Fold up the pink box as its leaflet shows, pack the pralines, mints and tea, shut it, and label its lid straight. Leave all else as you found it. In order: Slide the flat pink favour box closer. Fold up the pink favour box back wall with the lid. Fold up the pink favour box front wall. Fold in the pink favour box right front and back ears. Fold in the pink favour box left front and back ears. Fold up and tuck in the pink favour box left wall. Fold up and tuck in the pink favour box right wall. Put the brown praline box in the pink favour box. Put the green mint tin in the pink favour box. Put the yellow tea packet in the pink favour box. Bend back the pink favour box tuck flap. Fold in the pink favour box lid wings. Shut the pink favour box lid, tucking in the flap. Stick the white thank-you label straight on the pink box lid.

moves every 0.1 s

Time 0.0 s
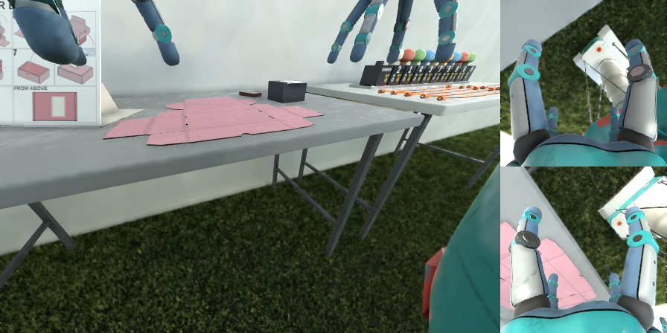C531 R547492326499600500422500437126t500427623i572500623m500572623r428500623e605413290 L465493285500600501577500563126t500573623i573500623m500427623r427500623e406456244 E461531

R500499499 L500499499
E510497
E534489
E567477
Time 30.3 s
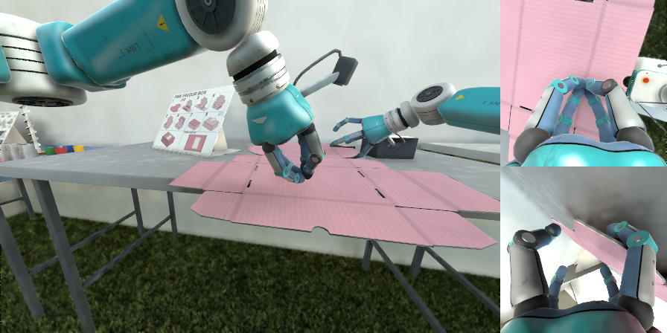C514 R574513383446547570421500439080t500453623i547500623m500547623r454500623e602496274 L519514309547583530564491424000t500507623i508500623m500494623r492500623e423478311 E510514

L504499513516510503500
Ri501500501 L504499513517510502500
L503499513517509502500
L503500513517509503500
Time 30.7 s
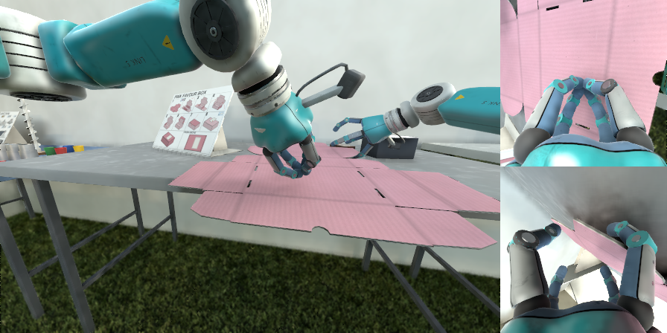C514 R573513383446547570421500439080t500453623i548500624m500547623r454500623e602496274 L520514315550575543553514416000t500507623i508500623m500494623r492500623e423476311 E510514

Ri499500500 L503500513516509503500m500505497
L504500513516510503500r505500497
L503499513517510503500i495500497
L503499513517509503500
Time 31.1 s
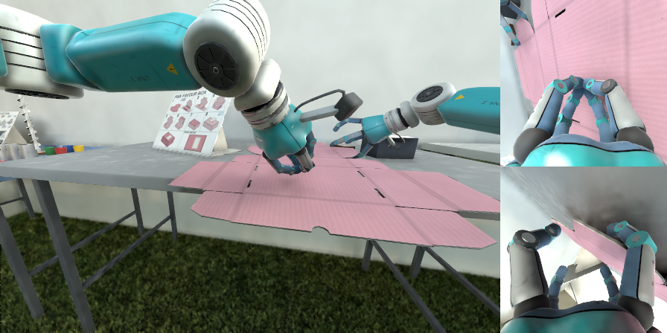C514 R573513383446547570421500439080t500453623i547500624m500547623r454500623e602496274 L522514322553566553539537416000t500507623i508500623m500494623r492500623e423475311 E510514

L503500513516509502500
L504502514516510502500
Ri499500499 L503505513516509503500
L502513508511506502500
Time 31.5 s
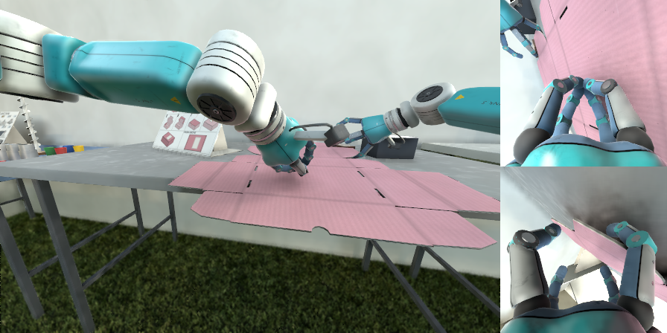C514 R573513383446547570421500439080t500453623i547500623m500547623r454500623e602496274 L524516328558555560526557422000t500507623i508500623m500494623r492500623e422476311 E510514

L501519503506503501500
L500514501
L500504500501501500500
L500501499
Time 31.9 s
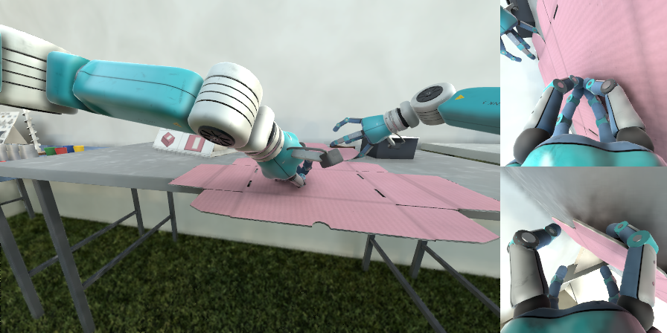C514 R574513383446547570421500439080t500453623i547500623m500547623r454500623e602496274 L524521329559553561524561424000t500507623i508500623m500494623r493500623e422480310 E510514

Lm500505497
Ri499500501
L500504499
L500506499
L500508499
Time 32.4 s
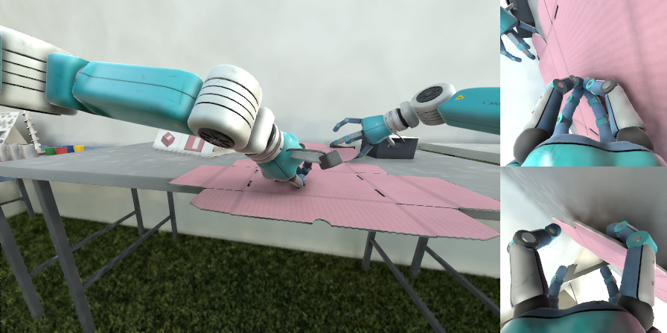C514 R574513383446547570421500439080t500453623i547500623m500547623r454500623e602497274 L524521329559552561524561424000t500507623i508500623m500493623r493500623e422481310 E510514

Ri499500500 L500509499m500505497r503500498
L501509499t500497498
L501510498m500505497r502500498
L501511498t500486491i479500485m500521485r518500486
Lt500475481i465500469m500535468r531500470
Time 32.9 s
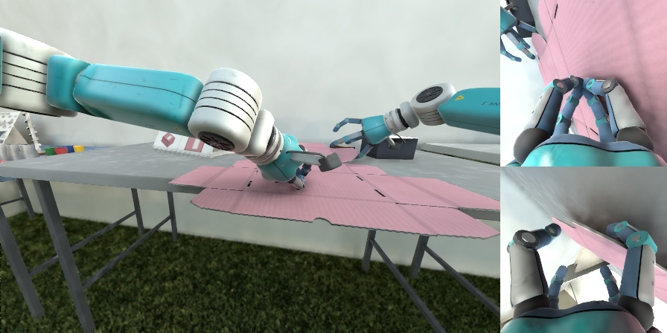C514 R574513383446547570421500439080t500453623i547500623m500547623r454500623e602497274 L524522329559552562524562425000t500507622i507500623m500493623r495500621e422481310 E510514

Lt500470474i461500458m500540457r537500460
Li462500459m500540458r536500461
Li462500460r536500462
Lt500471475
R500498500501499500500 Li462500460m500540458r537500461
R500492497504495497500 Li461500460
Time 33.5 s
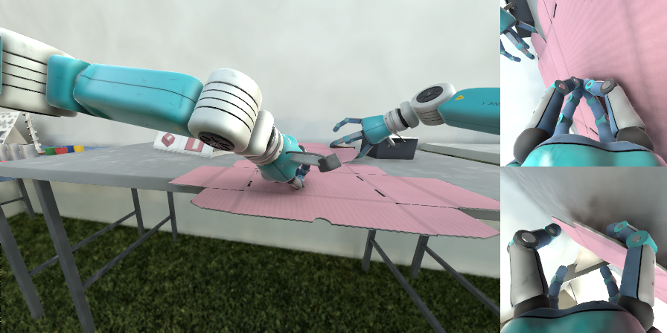C514 R573513383446546570421501438080t500453623i547500623m500547623r454500623e602497274 L523522329559552562524562425000t500506622i505500622m500494622r497500621e422481310 E510514

R499486494508491493500i498500500 L502511498m500541458
R498482492511489492500 Li461500459m500541457
R497483490512488492500 Li460500458r538500460
R497483488512488492500
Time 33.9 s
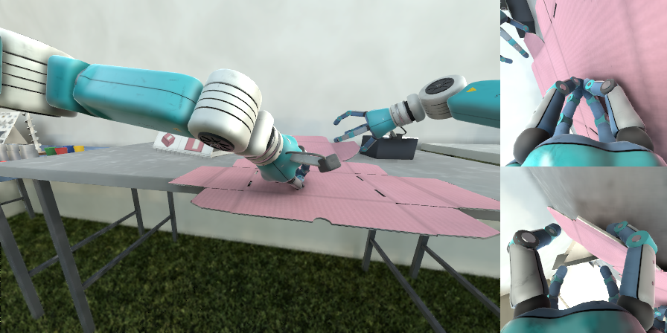C514 R572507380440542568432519429080t500453623i547500623m500547623r454500623e605497273 L523522329559552562524562425000t500506622i505500623m500494623r497500622e422481310 E510514

R497482487512489491500
R497482487512489491500 Lr538500459
R497483486512489492500 Lm500542456
R496484485512489492500
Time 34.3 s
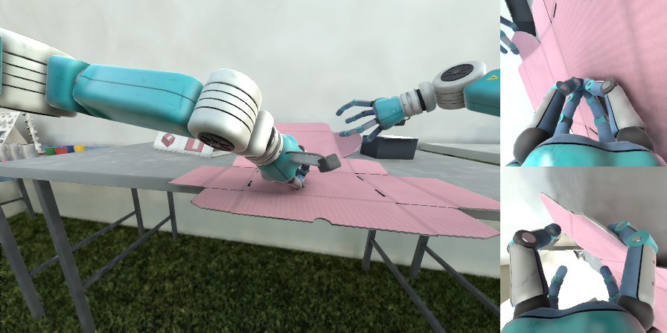C514 R571499374434538565448540424080t500453623i548500623m500547623r454500623e609497270 L523522329559552562524562425000t500506622i505500623m500494624r497500622e422481310 E510514

R497484484512489492500
R497485483513489493500i496500499 Lm500542455
R497486481513489493500
R497486480513490493500i495500499
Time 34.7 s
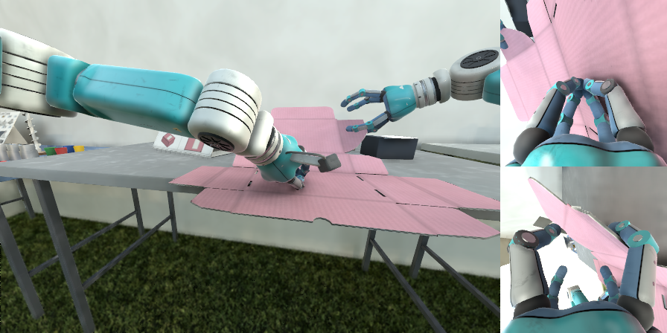C514 R569493367428534561466559427080t500453623i549500623m500547623r454500623e613499267 L523522329559552562524562425000t500506622i505500623m500494624r497500622e422481310 E510514

R498487479514490493500i495500500
R498489478514490493500i495500500
R498490478513490493500i494500500
R497492477513490493500
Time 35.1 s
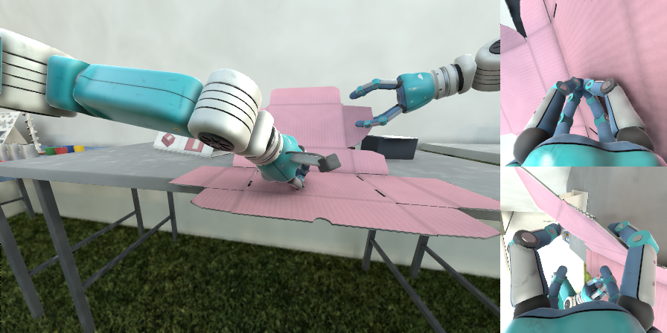C514 R567488357423530556484576437080t500453623i548500623m500547623r454500623e617501262 L523522329559552562524562425000t500506622i505500623m500494624r497500622e422482310 E510514

R498494477514490493500e505510490
R498495476514490493500
R498495476513490493500
R498497475513491493500i495500500
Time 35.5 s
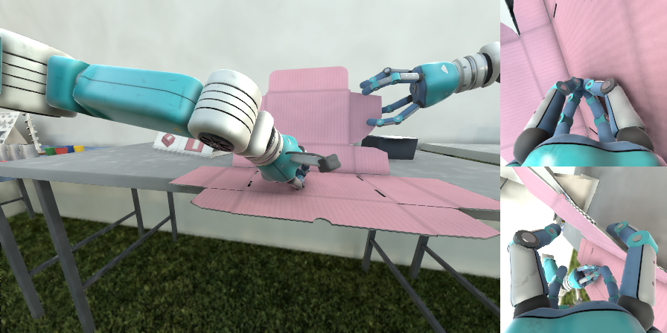C514 R566486347418527551501589453080t500453623i547500623m500547623r454500623e620505257 L523522329559552562524562425000t500506622i505500623m500494624r497500622e422482310 E510514

R498499475514491492500
R498501475514492492500
R498502475514492492500
R498503475515492492500
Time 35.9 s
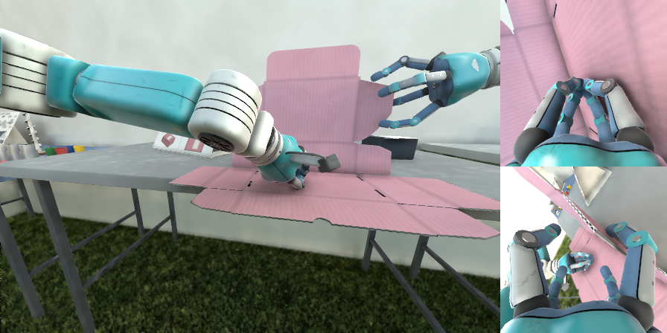C514 R565486336416527546517595474080t500453623i546500623m500547623r454500623e623508251 L523522329559552562524562425000t500506622i505500623m500494624r497500622e422482310 E510514

R497505475515493492500
R498507475515494492500
R498509476515494492500
R498511476515494492500
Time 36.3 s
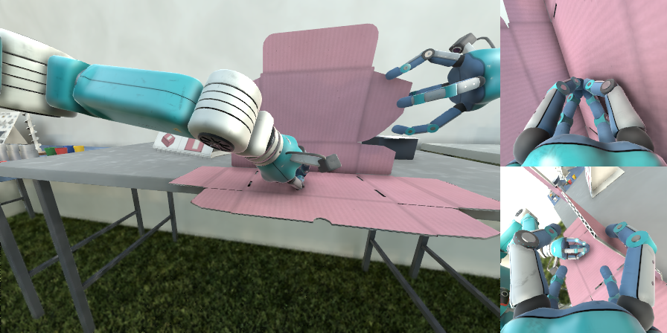C514 R564489325415527544530595499080t500453623i546500623m500547623r454500623e626513243 L523522329559552562524562425000t500506622i505500623m500494624r497500622e422482311 E510514

R498512476515495492500i497500500
R498513477515495492500
R498515479515494492500e498518480
R499516480515494493500i498500500
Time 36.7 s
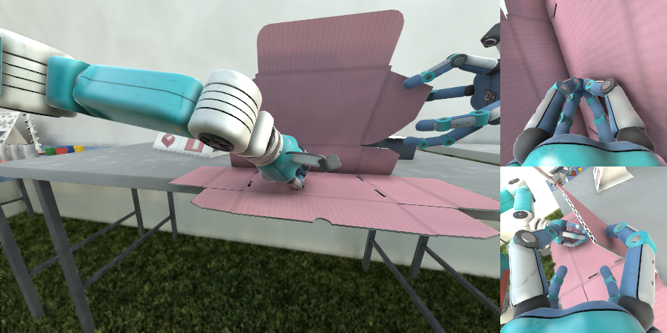C514 R563494315415528544541588523080t500453623i546500623m500547623r454500623e626519234 L523522329559552562524562425000t500506622i505500623m500494624r497500622e422482311 E510514

R500518481515495493500
R500519482516495492500
R500520483516495492500
R500521485515494492500i498500500
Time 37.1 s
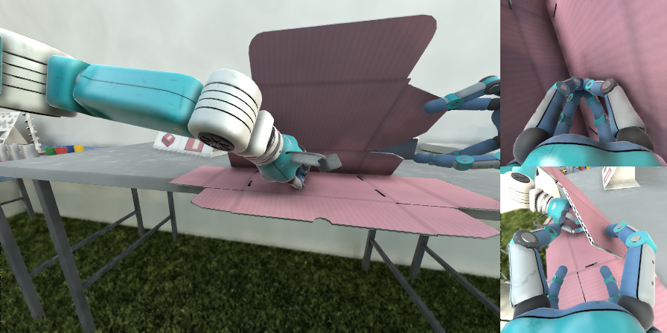C514 R563503307415527544548575546080t500453623i546500623m500547623r454500623e625526225 L523522329559552562524562425000t500506622i505500623m500494624r497500622e422482311 E510514

R500520487514495493500
R500512492509497496500i499500500
R501504497503499498500
hold
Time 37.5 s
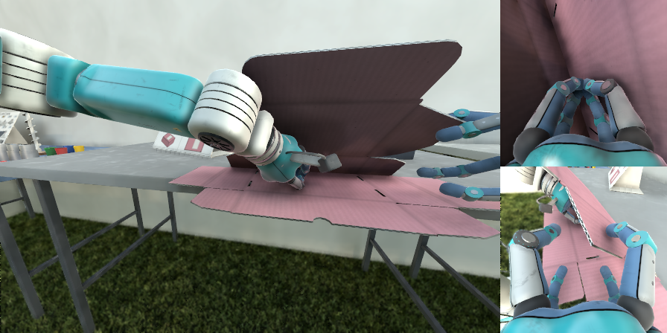C514 R562508303414527544550564558080t500453623i547500623m500547623r454500623e623530219 L523522329559552562524562425000t500506622i505500623m500494624r497500622e422482311 E510514

hold
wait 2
R500500501
R501501502
R501501502
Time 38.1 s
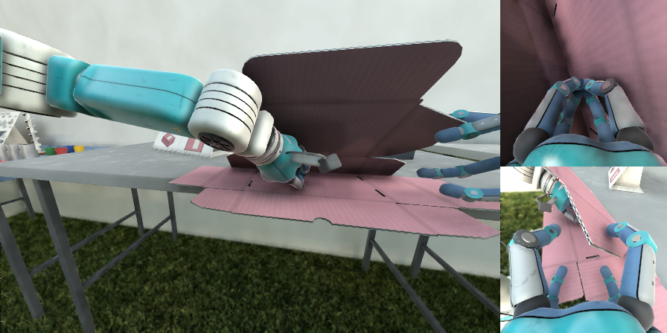C514 R563509303415528544551564558080t500453623i547500623m500547623r454500623e623530219 L523522329559552562524562425000t500506622i505500623m500494624r497500622e422482311 E510514

hold
hold
R501492506493502504500
R501484512486504507500
R500480515484505508500
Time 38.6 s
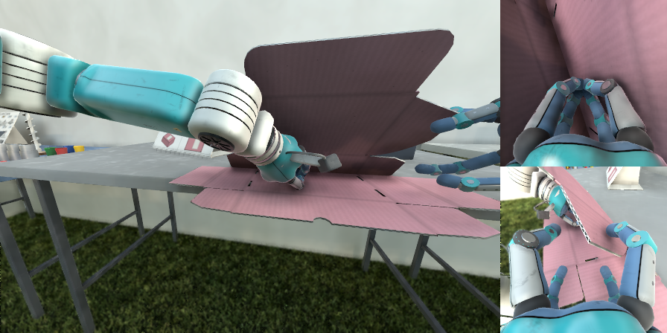C514 R563505306414527544548572550080t500453623i547500623m500547623r454500623e624528223 L523522329559552562524562425000t500506622i505500623m500494624r497500622e422482311 E510514

R500480514484505508500
R501480515484505508500
R501481517484506508500
R501482519484506508500
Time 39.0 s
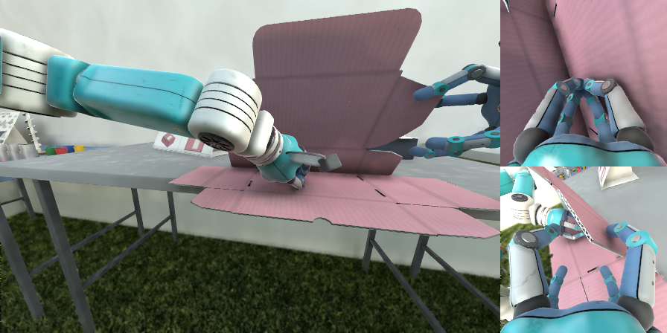C514 R563497312414528544542587527080t500453623i546500623m500547623r454500623e626521231 L523522329559552562524562425000t500506622i505500623m500494624r497500622e422482311 E510514

R502483521484505508500
R503484523485505508500
R503485523485505508500
R503486524484506509500
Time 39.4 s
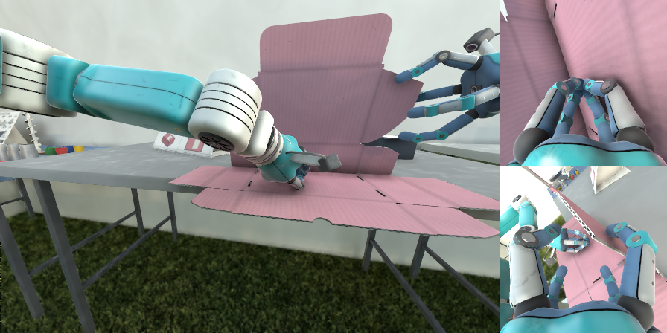C514 R564490322414527544532595503080t500453623i546500623m500547623r454500623e626515241 L523522329559552562524562425000t500506622i505500623m500494624r497500622e422482311 E510514

R503488525484506509500
R503491526485506508500i499500500
R503493526485506508500
R504494526485507508500i501500500
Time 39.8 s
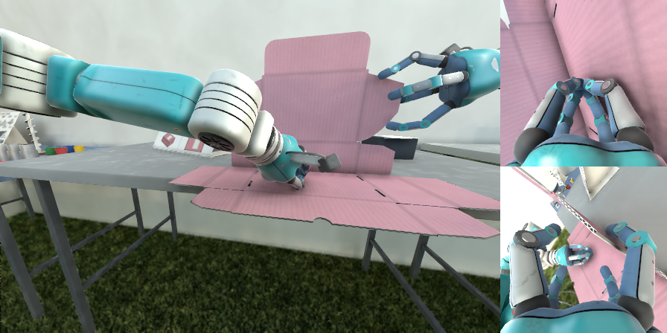C514 R565486333415527545519596478080t500453623i546500623m500547623r454500623e624509249 L523522329559552562524562425000t500506622i505500623m500494624r497500622e422482311 E510514

R506494526485507508500
R508496525486508508500
R510499524487509508500
R517501522487510508500e496495507
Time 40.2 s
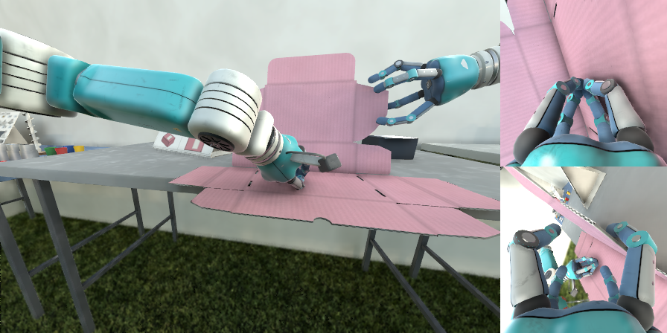C514 R568485344417527549503590457080t500453623i547500623m500547623r454500623e622505255 L523522329559552562524562425000t500506622i505500623m500494624r497500622e422482311 E510514

R525501519487509507500e499494505
R535501513489508506500e504492501
R541502508491506504500e506492497
R529501503495504502500 Li460500457
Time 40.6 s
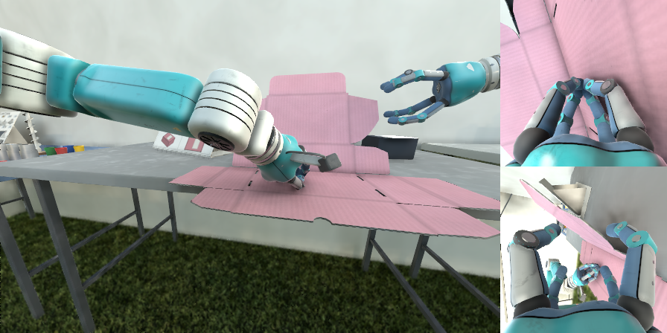C514 R582486350420528554490581442080t500453623i547500623m500547623r454500623e623502256 L523522329559552562524562425000t500506622i505500623m500494624r497500622e422481310 E510514

hold
hold
hold
R496499486498503493500 L501498498496499499500i461500457m500541455
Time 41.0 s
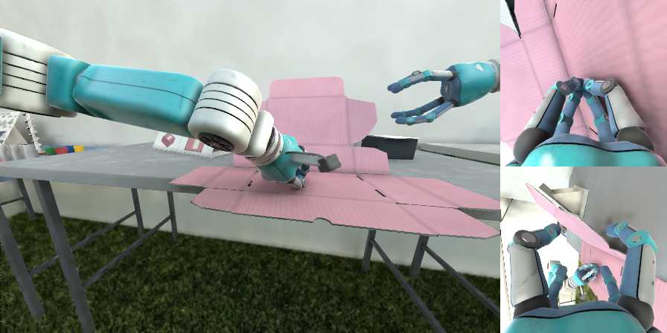C514 R584486350421528554489580442080t500453623i547500623m500547623r454500623e623501256 L523522329559552562524562425000t500506622i505500623m500494624r497500622e422482311 E510514

R492499472496506487500 L501486499494498499500t500479484i469500472m500532470r529500473
R488499463496507484500 L499481501489496498500t500497495i492500491m500509490r506500492
R485499462496506484500 L497484504484496498500t500511500i511500499m500489498r488500500
R482501464495507484500 L497491506482496498500t500512501i513500500m500487500r486500501
